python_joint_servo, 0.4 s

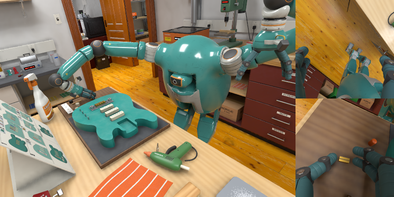R joints 118 77 -125 60 -51 109 72, 411 -493 901, -67 11 -73, -11 96 25, 28, tips 0 -23 145, 12 22 146, -12 22 147. L joints 85 124 -23 119 -47 110 -23, 287 380 1134, 0 1 -100, 50 -87 -1, 126, tips 0 75 145, 12 -74 147, -12 -74 147. Torso joints 405. Base. Camera 959 438 1397, -67 -57 -48, -60 79 -11
right.servo_j([2.058, 1.350, -2.176, 1.045, -0.894, 1.901, 1.264])
right.gripper.move(0.028)
right.move_thumb(0.000, -0.023, 0.145)
right.move_index(0.012, 0.022, 0.146)
right.move_middle(-0.012, 0.022, 0.147)
left.servo_j([1.477, 2.164, -0.410, 2.071, -0.823, 1.924, -0.405])
left.gripper.move(0.126)
left.move_thumb(0.000, 0.075, 0.145)
left.move_index(0.012, -0.074, 0.147)
left.move_middle(-0.012, -0.074, 0.147)
torso.move(0.405)
base.move(0.000, 0.000, 0.000)

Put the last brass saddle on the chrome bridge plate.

right.servo_j([2.056, 1.349, -2.175, 1.052, -0.899, 1.892, 1.262])
right.gripper.move(0.020)
right.move_thumb(0.000, -0.018, 0.145)
right.move_index(0.012, 0.018, 0.146)
right.move_middle(-0.012, 0.017, 0.147)
left.servo_j([1.476, 2.163, -0.409, 2.071, -0.824, 1.925, -0.404])
